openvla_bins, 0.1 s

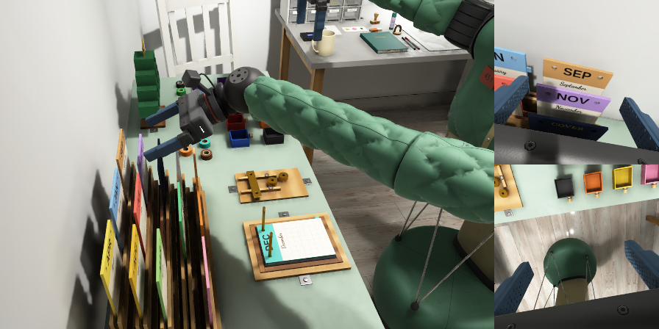R 155 -347 1034, -1 78 62, -24 -61 76, 110. L -187 -55 811, -90 41 14, -16 -62 77, 110. Camera 684, 1 -78 -62

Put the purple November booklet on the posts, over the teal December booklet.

128 128 128 128 128 128 255 126 130 129 128 128 128 255
